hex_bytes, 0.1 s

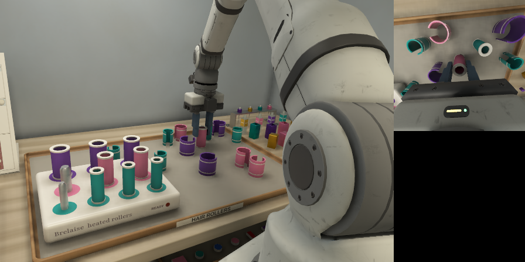R 36 320 854, 0 100 1, 86 0 50, 32. Camera 376, 2 35 94, 100 -7 0

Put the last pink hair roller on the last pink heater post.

800800800800800800C86
